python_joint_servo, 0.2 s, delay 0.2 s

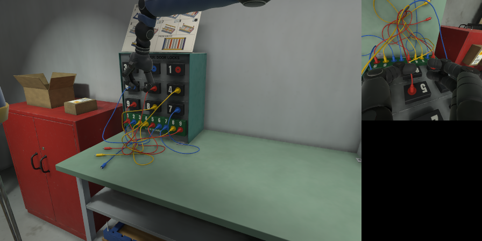R joints 87 35 -89 109 -68 -8 71, 771 -13 300, 20 33 -92, -4 94 33, 22, tips 0 -23 158, 15 21 160, -15 22 160. Torso joints 855. Base. Camera -42 -608 464, 86 40 -31, 42 -91 1
arm.servo_j([1.524, 0.611, -1.561, 1.899, -1.185, -0.147, 1.247])
arm.gripper.move(0.022)
arm.move_thumb(0.000, -0.023, 0.158)
arm.move_index(0.015, 0.021, 0.160)
arm.move_middle(-0.015, 0.022, 0.160)
torso.move(0.855)
base.move(0.000, 0.000, 0.000)

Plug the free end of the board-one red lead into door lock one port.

arm.servo_j([1.564, 0.463, -1.639, 1.990, -1.239, -0.147, 0.904])
torso.move(0.850)
base.move(0.000, 0.000, -0.001)
